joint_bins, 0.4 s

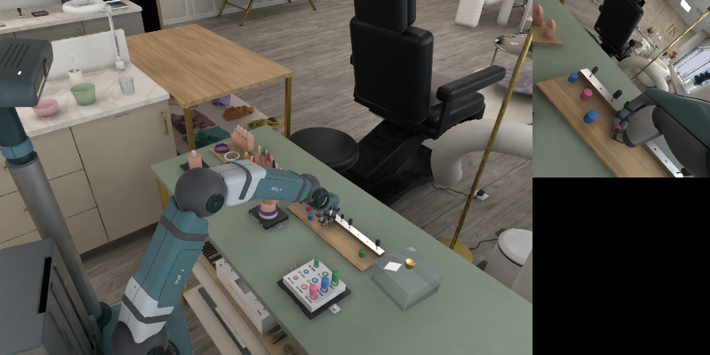R joints -24 28 95 18 0, 629 276 26, 4 2 -100, 91 41 4, 6, tips 15 37 124, 24 57 126, 6 58 125. Torso joints 476. Camera 160 -538 870, 26 76 -59, 94 -33 -1

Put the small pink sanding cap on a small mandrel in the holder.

125 131 92 164 127 0 128 133 126 127 124 127 128 125 127 128
